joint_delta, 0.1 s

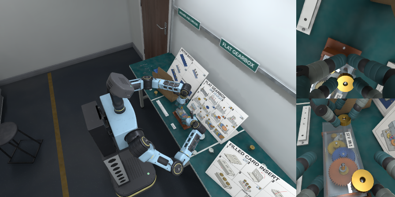R joints 35 30 -34 90 86 -69 36, 533 -52 87, 14 81 -58, 99 -17 0, 72, tips 18 -44 131, 19 44 131, -19 33 132, -19 -35 132. L joints 76 10 -72 64 68 -104 -107, 541 65 97, -6 13 -99, 92 38 0, 0, tips 19 9 129, 19 -6 127, -19 -17 131, -19 17 131. Torso joints 661. Base. Camera -24 -658 1259, 24 60 -76, 91 -42 -4

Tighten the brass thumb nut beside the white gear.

R500500500500500500500500t500500500i500500500m500487498r500513499 L487492525489498486683524t500512502i500485503m500496500r500504500 B500500500
